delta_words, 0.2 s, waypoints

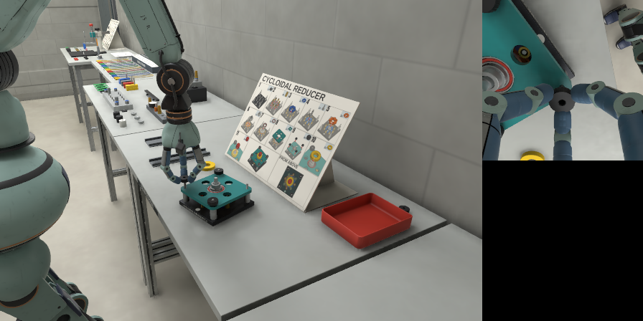R -146 420 815, 0 100 1, -93 0 37, 20, tips 0 -19 145, 15 9 145, -15 9 146. Base. Camera 1305, 0 42 91, 100 0 0

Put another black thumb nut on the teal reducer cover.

R down 9 away 1 tipaway 0 close 15t500513493i483490489m519491490 B500500500
